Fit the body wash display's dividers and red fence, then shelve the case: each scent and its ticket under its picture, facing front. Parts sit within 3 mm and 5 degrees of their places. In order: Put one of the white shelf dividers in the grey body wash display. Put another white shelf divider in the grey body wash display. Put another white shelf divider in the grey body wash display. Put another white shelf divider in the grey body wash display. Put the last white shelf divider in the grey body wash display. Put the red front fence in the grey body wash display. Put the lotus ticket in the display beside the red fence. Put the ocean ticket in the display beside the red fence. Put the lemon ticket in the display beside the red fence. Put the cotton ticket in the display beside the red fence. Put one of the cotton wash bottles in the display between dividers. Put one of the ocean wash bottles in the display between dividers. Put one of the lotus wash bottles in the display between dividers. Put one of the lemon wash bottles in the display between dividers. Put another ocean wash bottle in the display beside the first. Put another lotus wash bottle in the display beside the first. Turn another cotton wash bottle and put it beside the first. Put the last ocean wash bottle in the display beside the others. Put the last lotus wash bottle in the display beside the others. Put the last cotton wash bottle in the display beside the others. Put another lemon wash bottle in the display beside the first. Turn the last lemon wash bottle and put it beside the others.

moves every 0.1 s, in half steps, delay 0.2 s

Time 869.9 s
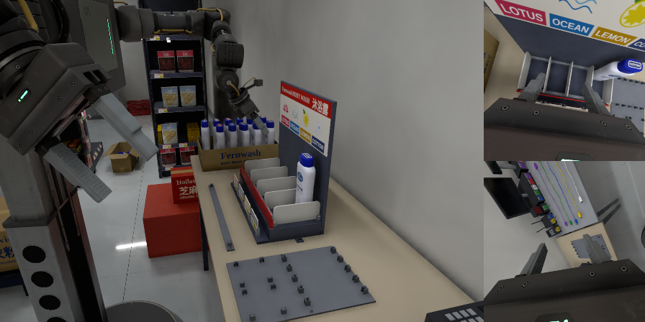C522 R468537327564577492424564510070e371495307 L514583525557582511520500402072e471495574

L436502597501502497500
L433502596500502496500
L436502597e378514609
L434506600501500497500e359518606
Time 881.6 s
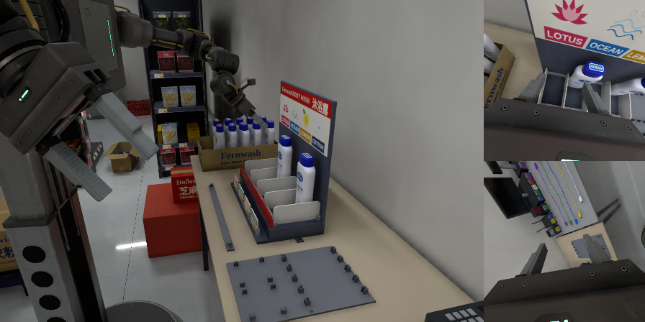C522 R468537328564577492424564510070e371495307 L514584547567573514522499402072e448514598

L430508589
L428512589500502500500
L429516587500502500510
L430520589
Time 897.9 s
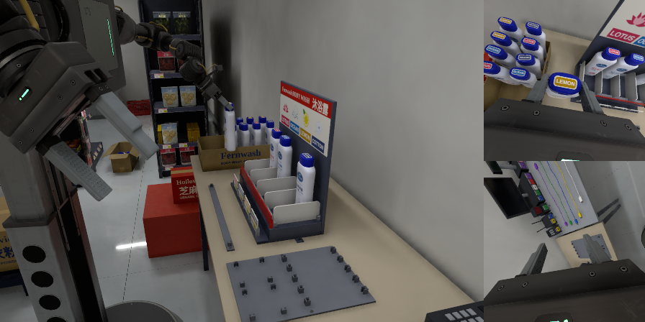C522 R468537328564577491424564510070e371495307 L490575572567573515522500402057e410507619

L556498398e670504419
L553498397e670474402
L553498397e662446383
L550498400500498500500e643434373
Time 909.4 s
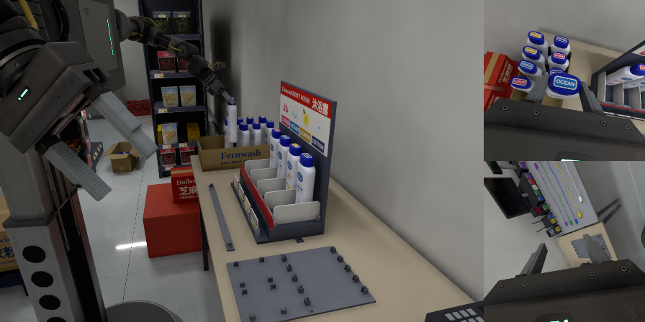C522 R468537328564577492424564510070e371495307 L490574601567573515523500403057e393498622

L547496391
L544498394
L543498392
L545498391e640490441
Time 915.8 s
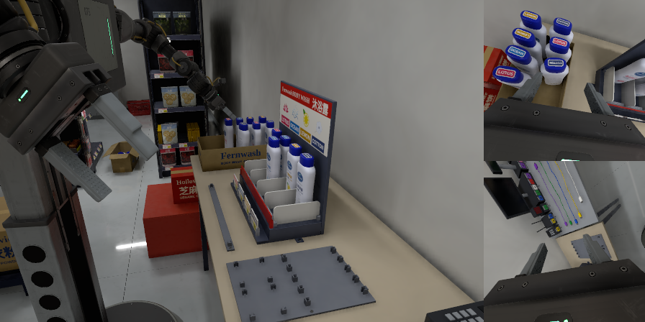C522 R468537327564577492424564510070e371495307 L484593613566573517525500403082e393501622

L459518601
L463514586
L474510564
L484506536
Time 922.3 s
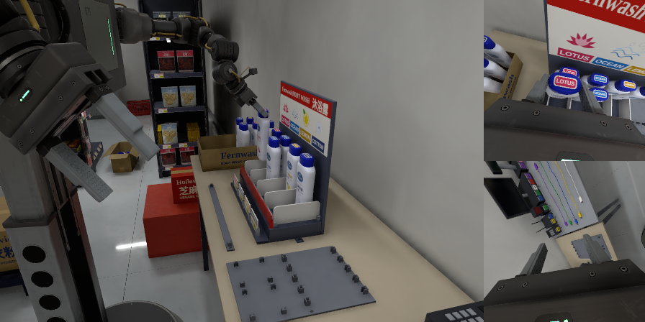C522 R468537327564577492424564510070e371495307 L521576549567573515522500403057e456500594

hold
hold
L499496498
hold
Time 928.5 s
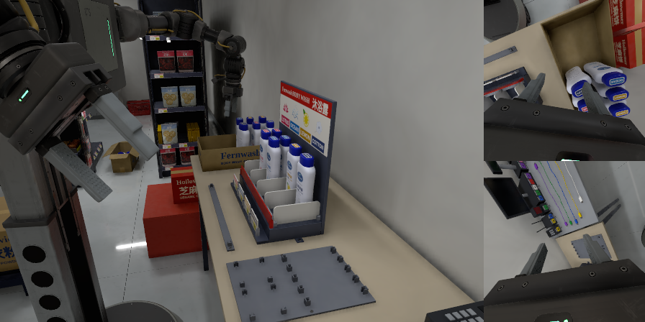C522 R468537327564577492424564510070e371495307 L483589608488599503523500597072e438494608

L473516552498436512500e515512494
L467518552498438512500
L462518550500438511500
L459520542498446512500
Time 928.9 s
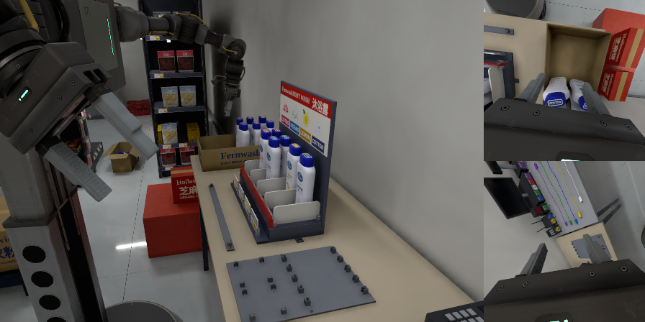C522 R468537327564577492424564510070e371495307 L478592619480598494478501597072e440497607

L465518531499462507500
L477512518500478504500
L489504509
hold
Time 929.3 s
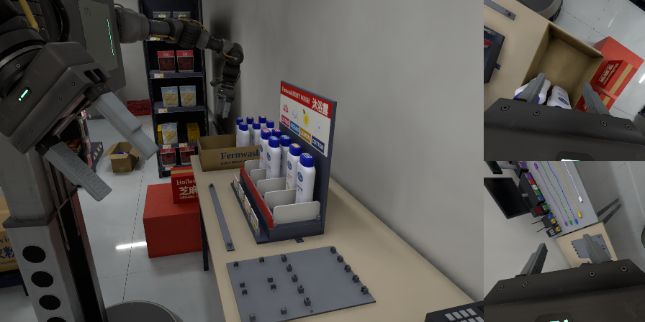C522 R468537328564577492424564510070e371495307 L471596626477596487450500587072e440502607

L499500498500500500500
hold
B501500499
B510500492
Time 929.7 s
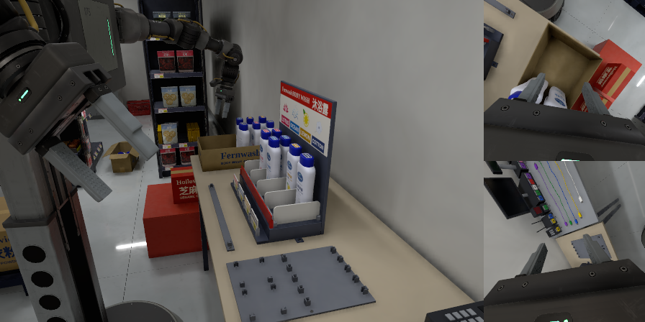C522 R468537327564577492424564510070e371495307 L471596626477596487449500586072e440502607

B524500481
B536499471
R516506498 L516504498 B536499469
B526499478
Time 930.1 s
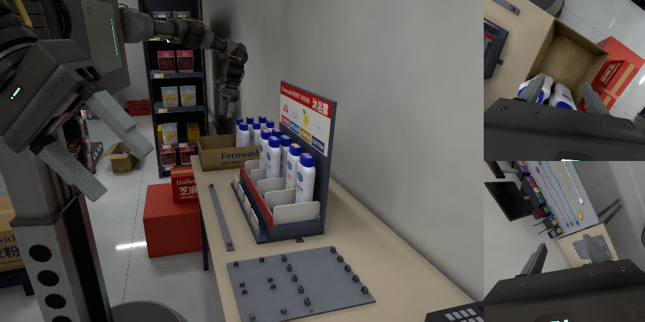C522 R468536324564576489425565514070e372495308 L486595622477597487453500588072e455502604

L496498500
hold
hold
hold
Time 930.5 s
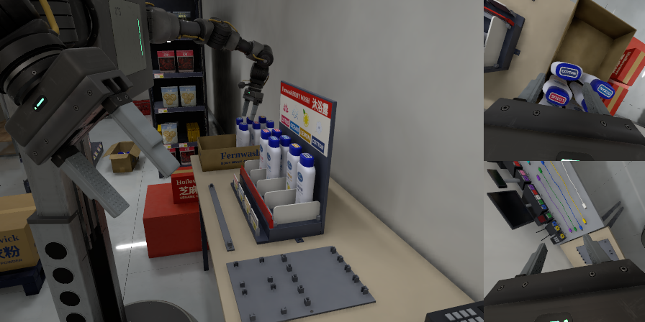C522 R474538320562577486425564517070e373495309 L502596617475596489457499590072e468502601

hold
hold
hold
hold
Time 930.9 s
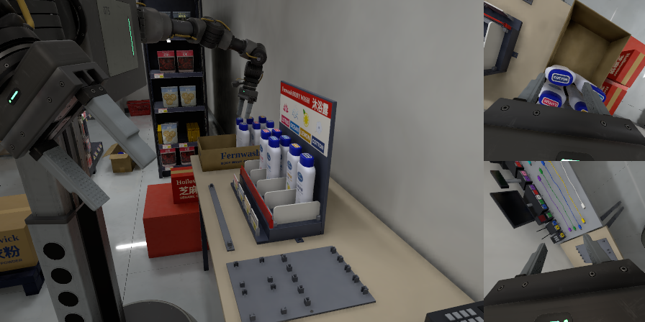C522 R471537321563577486425564516070e372495309 L500596618476596489457500590072e467502602

hold
hold
hold
hold
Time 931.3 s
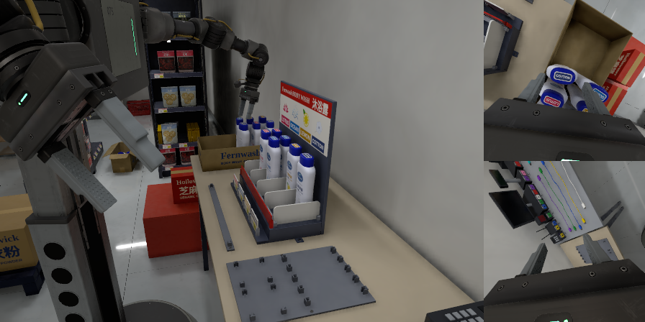C522 R470537321563576486425564516070e372495309 L499595618476596489457500590072e467502601

hold
hold
hold
L499512498
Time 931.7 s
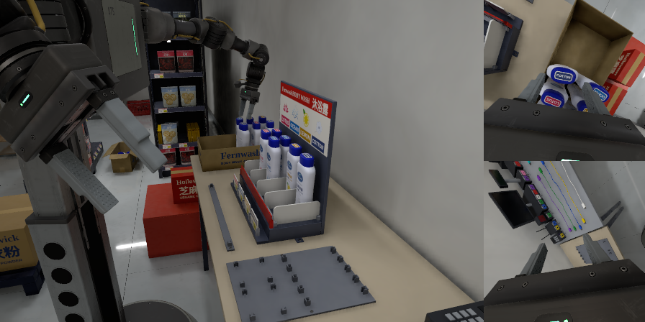C522 R472537321563577486425564516070e373495309 L500596618476596489457500590072e467502601

L503526497
L502544495
L498554494
L493552494
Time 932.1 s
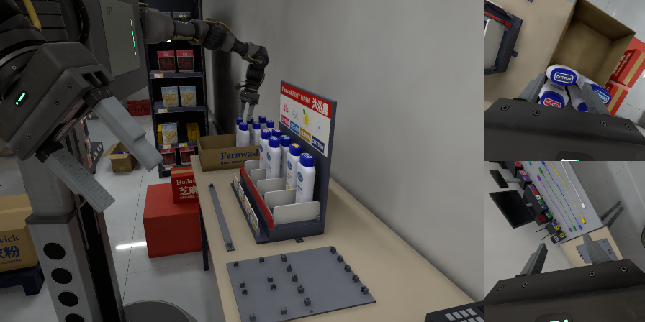C522 R471537321563577486425564516070e372495309 L500600617476596488457500590072e468505600

L492538497
L495518498
L497506499
hold
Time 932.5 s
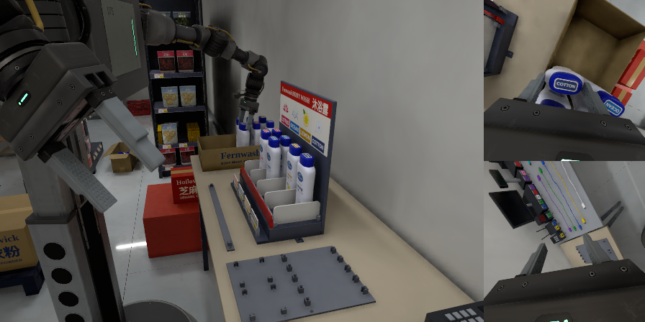C522 R471537321563577486425564516070e372495309 L499609616476596488457500590072e469510599

L500500500500500500479
hold
hold
hold
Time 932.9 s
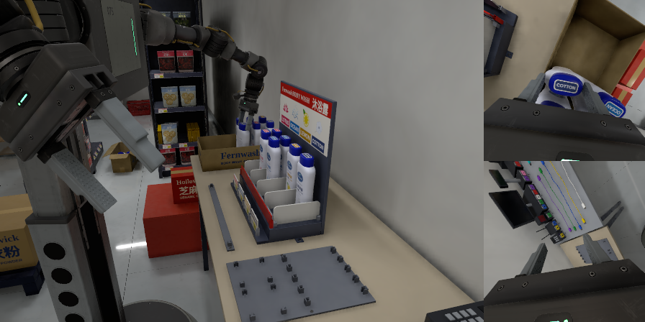C522 R471537321563577486425564516070e372495309 L499609616476596489457500590061e468510599

hold
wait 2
L502500499500500500490
hold
hold
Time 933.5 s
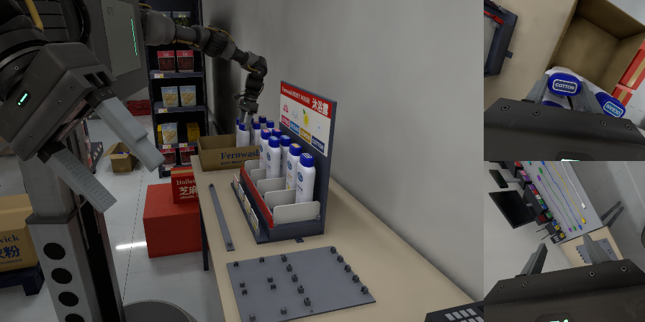C522 R471537321563577486425564516070e372495309 L499609616476596488457500590057e469510599

hold
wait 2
L500486500
L499466498
L496432500
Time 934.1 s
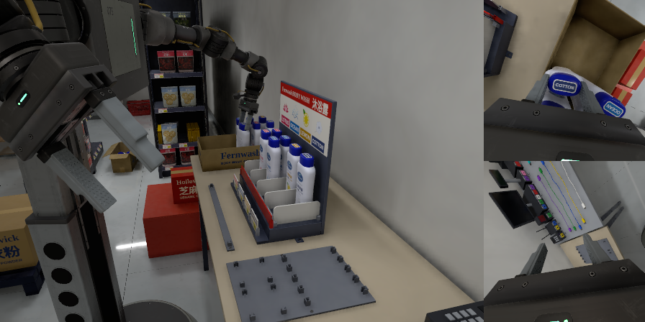C522 R471537321563577486425564516070e372495309 L499608616476596489457500590057e468510599

L495400498e473430528
L492380497e469418530
L492380490500502500500e470416523
L491400467500516500500e474418515
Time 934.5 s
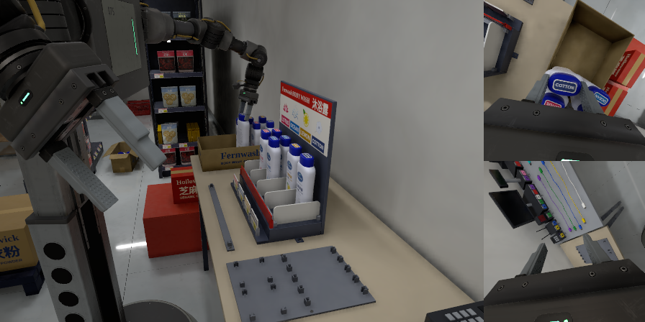C522 R471537321563577486425564516070e373495309 L498591616476596489457500590057e463498604

L492426438500532500500e480432508
L494460410498546501500e492458501
L495484392498556501500e506478493
L496496383498562501500e525482481
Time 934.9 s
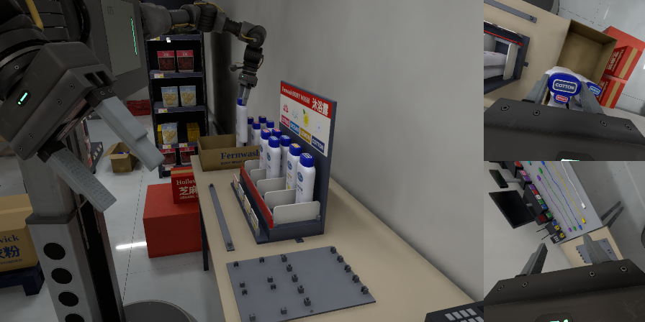C522 R471537321563577486425564516070e372495309 L496576606474596494475500597057e459484607

L498498382500562500500e539474469
L500498382498560501500e552472458
L500496383498560501500e558480451
L505496384498562501500e566482439
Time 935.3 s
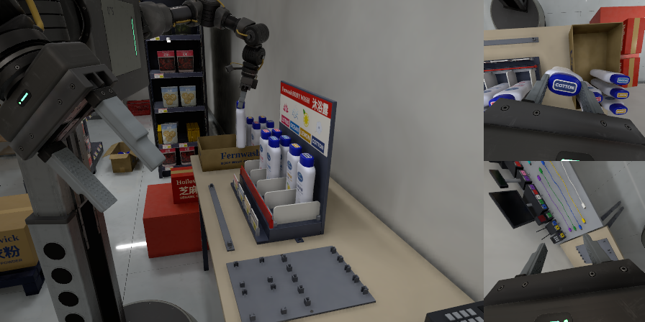C522 R471537321563577486425564516070e373495309 L496576582474596505518499598057e466480601

L511498383500566500500
L516498386501566502500
L522498388501566502500
L525498391498566501500
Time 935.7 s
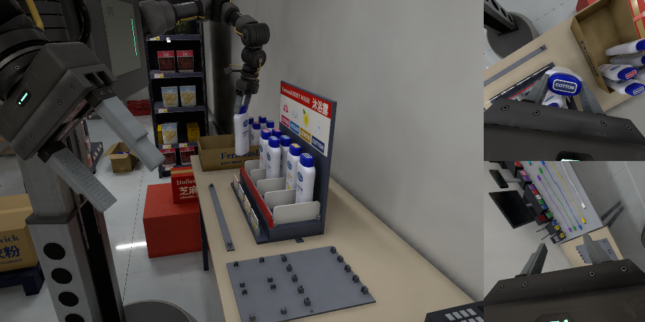C522 R471537321563577486425564516070e373495309 L498576556479596518564499577057e480477587

L526498393498566501500e561490400
L524498398500564500500e554488398
L524498400500566500500e547490397
L522498405500566500500e537492405
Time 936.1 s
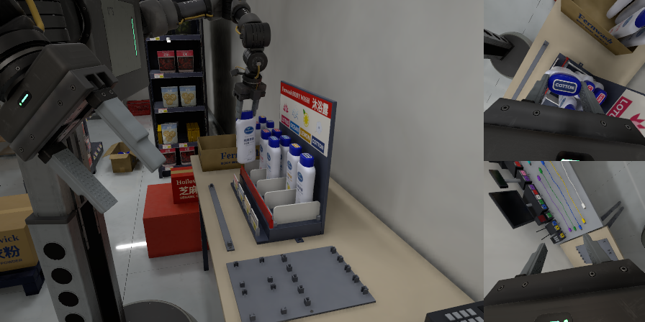C522 R471537321563577486425564516070e373495309 L502576537488596524589500545057e493475567

L524498410500566500500e530494413
L523496413500566500500e523492413
L521498414500566500500e518492417
L520498416500566500500e513492426
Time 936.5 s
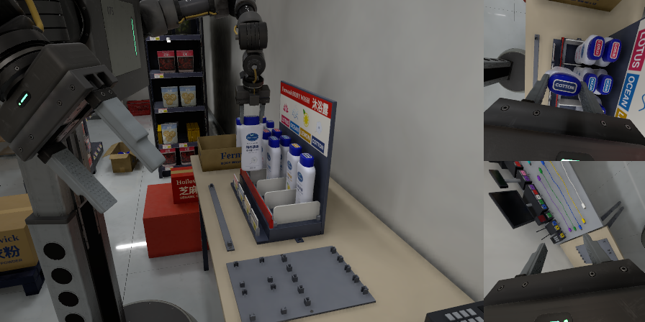C522 R471537321563577486425564516070e373495309 L507576518500596527600500500057e499474548

L521498418498566501500e508494430
L520498421500566500500e506494439
L519496423500566500500e503492443
L517498424500566500500e501496444
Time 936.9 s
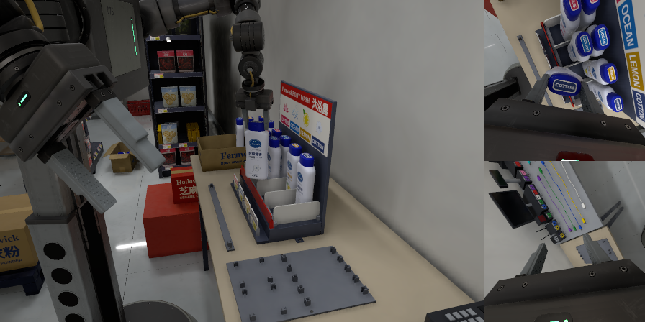C522 R471537321563577486425564516070e372495309 L511576502512596524589500455057e501473534

L518496426500566500500e500494451
L517498424500566500500e501504459
L521496425500566500500
L534500430498564501500
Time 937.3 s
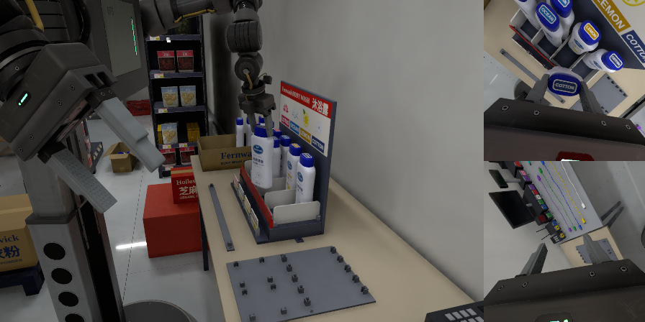C522 R471537321563577486425564516070e372495309 L515576486521596516560501420057e501473523

L554500442497560499500
L578502473499540498500
L591504502500520500500
L578502516
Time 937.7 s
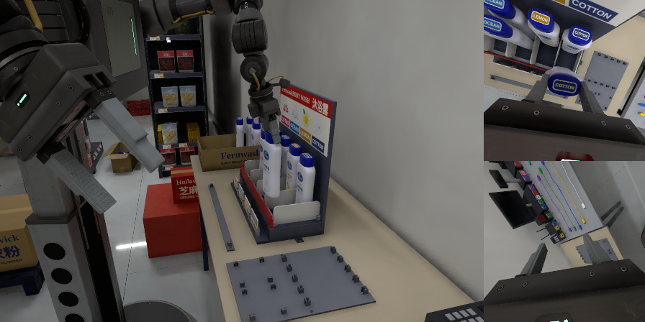C522 R471537320563577486425564517070e372495309 L527577475526596506523500403057e501475520

L554500515
L523498508
hold
hold
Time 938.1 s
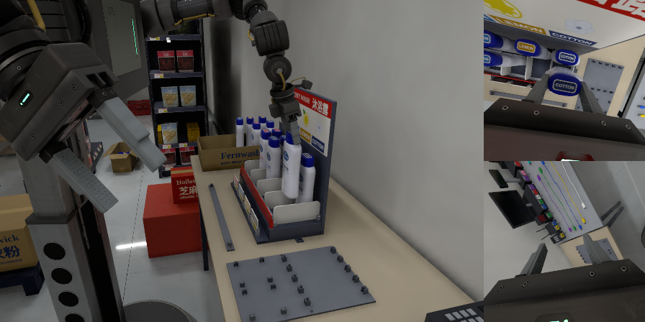C522 R471537321563577486425564516070e372495309 L537578477525597506522500402057e502477521

L498496501
hold
hold
hold
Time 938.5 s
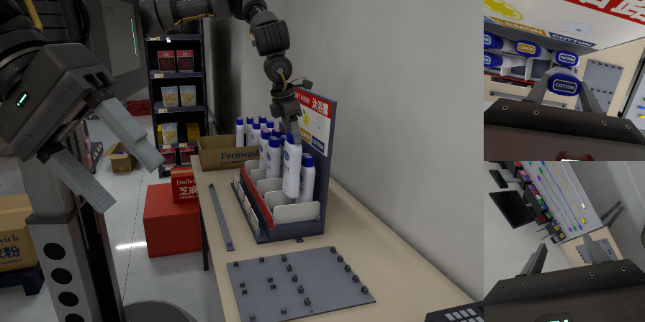C522 R471537321563577486425564516070e372495309 L537578477526596506522500402057e502477521

hold
hold
hold
hold
